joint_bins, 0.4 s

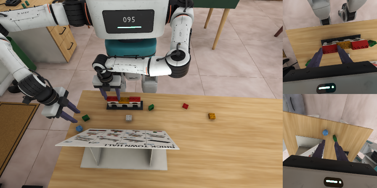R joints 103 69 -121 113 -84 63 -46, 399 -295 110, 2 20 -98, -100 7 0, 41. L joints 82 -10 -101 95 82 -81 -78, 283 -120 92, 0 0 -100, 7 100 0, 62. Torso joints 358. Base. Camera 706 16 741, -56 4 -83, 6 100 1

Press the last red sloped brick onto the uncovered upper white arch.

128 128 128 128 128 128 128 83 126 127 126 127 126 129 128 104 128 128 128 128
